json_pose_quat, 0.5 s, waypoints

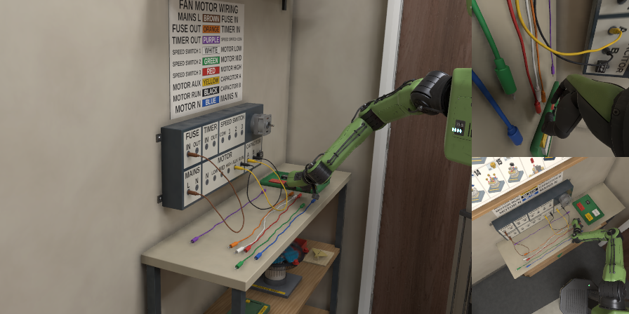R 161 -706 32, -60 -55 -59, 66 -75 3, 11, tips 17 28 107, 17 66 108, 6 43 74, -10 40 66. Base. Camera 1206 844 647, -42 -87 -25, -90 43 2
{"arm": {"position": [0.161, -0.706, 0.032], "rotation": [0.173, 0.835, 0.309, -0.421], "gripper": 0.011, "thumb": [0.017, 0.028, 0.107], "index": [0.017, 0.066, 0.108], "middle": [0.006, 0.043, 0.074], "ring": [-0.010, 0.040, 0.066]}, "base": [0.000, 0.000, 0.000]}

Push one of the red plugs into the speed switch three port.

{"arm": {"position": [0.162, -0.705, 0.029], "rotation": [0.172, 0.837, 0.311, -0.416], "ring": [-0.010, 0.041, 0.065]}}
